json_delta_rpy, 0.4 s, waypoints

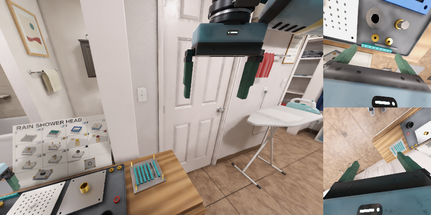R 419 -107 487, 0 0 -100, 0 100 0, 110. L 442 691 57, -1 1 -100, -39 92 1, 110. Base. Camera 181 3 543, 93 3 -36, 3 -100 0

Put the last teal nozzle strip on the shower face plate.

{"right": {"position": {"x": 0.0, "y": 0.1, "z": 0.1}}, "left": {"position": {"x": -0.2, "y": 0.2, "z": -27.9}, "rotation": {"roll": -0.1, "pitch": 0.0, "yaw": -0.5}}}
